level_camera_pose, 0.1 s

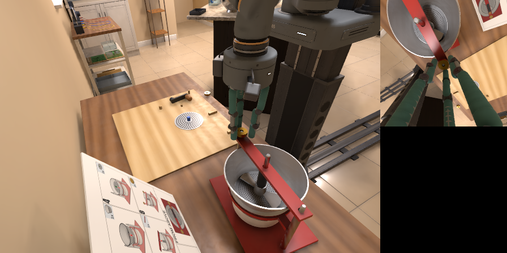R 104 345 395, 0 100 -1, -82 -1 -57, 36. Camera 533, -5 63 77, 100 7 0
R526586349500600499418499443036

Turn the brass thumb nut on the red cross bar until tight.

R526586349500600499454499411036
